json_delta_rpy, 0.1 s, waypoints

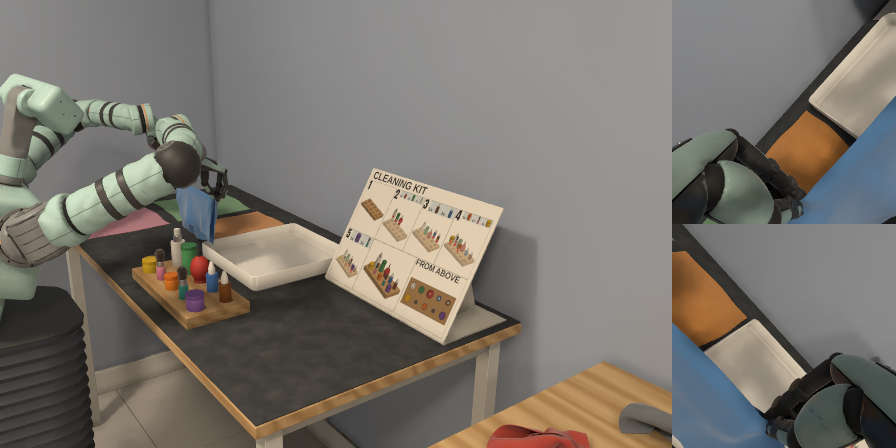R 567 -85 993, 0 0 -100, 100 0 0, 0, tips 12 38 102, 18 43 105, 4 44 104. L 566 112 994, 0 0 -100, -100 0 0, 0, tips 11 -35 103, 18 -40 105, 3 -43 103. Base. Camera -98 -1583 1461, 54 78 -32, 82 -57 0

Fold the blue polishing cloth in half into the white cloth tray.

{"right": {"position": {"x": -0.8, "y": -2.0, "z": 0.2}, "rotation": {"roll": 0.0, "pitch": -0.3, "yaw": 0.0}, "thumb": {"thumb_x": 4.9, "thumb_y": 24.8, "thumb_z": -14.3}, "index": {"index_x": -2.2, "index_y": -21.9, "index_z": -12.1}, "middle": {"middle_x": 0.5, "middle_y": -7.8, "middle_z": -4.3}}, "left": {"position": {"x": -0.5, "y": -1.1, "z": 0.6}, "thumb": {"thumb_x": 6.0, "thumb_y": -26.6, "thumb_z": -15.1}, "index": {"index_x": -4.3, "index_y": 23.2, "index_z": -14.1}, "middle": {"middle_x": 1.5, "middle_y": 5.2, "middle_z": -3.3}}, "base": {"forward": -2.0, "left": -79.1, "turn_left": 0.0}}
